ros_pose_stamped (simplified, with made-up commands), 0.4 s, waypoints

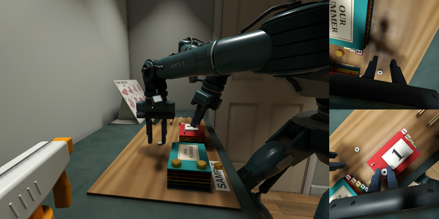R 381 -100 730, 25 -28 -93, -74 -67 0, 15. L 526 -53 698, -1 0 -100, 95 -30 0, 32. Base. Camera 578 390 887, -17 -96 -21, -98 17 0
right_pose: {position: {x: 0.3811, y: -0.1003, z: 0.7300}, orientation: {x: 0.896, y: -0.400, z: 0.177, w: 0.077}}
right_gripper: {position: 0.0149}
left_pose: {position: {x: 0.5256, y: -0.0534, z: 0.6978}, orientation: {x: -0.808, y: -0.590, z: 0.002, w: 0.002}}
left_gripper: {position: 0.0318}
base: {forward: 0.0000, left: 0.0000, turn_left: 0.000}

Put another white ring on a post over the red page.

right_pose: {position: {x: 0.3736, y: -0.0868, z: 0.7290}, orientation: {x: 0.896, y: -0.400, z: 0.177, w: 0.077}}
right_gripper: {position: 0.0110}
left_pose: {position: {x: 0.5255, y: -0.0535, z: 0.6978}, orientation: {x: -0.808, y: -0.590, z: 0.002, w: 0.002}}
